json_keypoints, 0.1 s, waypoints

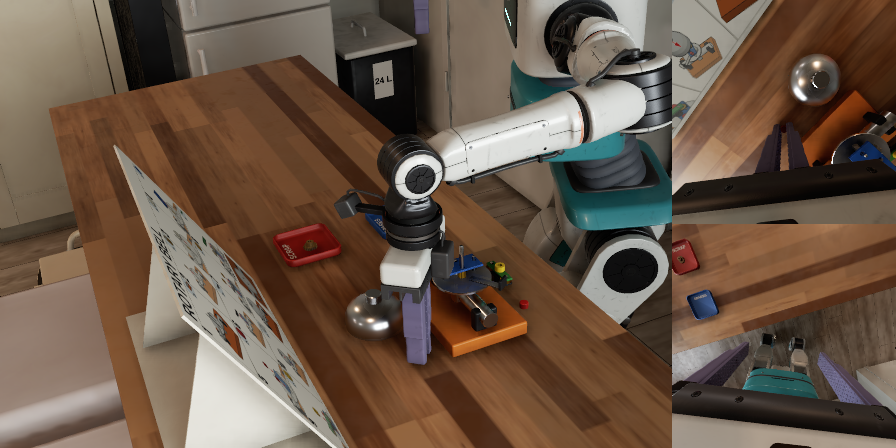R 304 19 1166, 0 0 -100, 0 -100 0, 128. L 327 669 929, 0 0 -100, -26 -97 0, 11. Base. Camera 310 1528 1616, 11 -86 -50, -99 -7 -9
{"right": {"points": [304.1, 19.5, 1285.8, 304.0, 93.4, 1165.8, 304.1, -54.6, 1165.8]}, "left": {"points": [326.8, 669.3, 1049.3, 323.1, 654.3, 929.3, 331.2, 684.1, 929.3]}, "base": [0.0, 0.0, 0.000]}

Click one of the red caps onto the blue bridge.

{"right": {"points": [304.1, 19.9, 1285.7, 304.1, 93.9, 1165.7, 304.1, -54.1, 1165.7]}, "left": {"points": [320.9, 656.7, 1095.3, 320.5, 646.8, 975.3, 322.1, 666.7, 975.3]}, "base": [-0.1, 0.0, 0.000]}
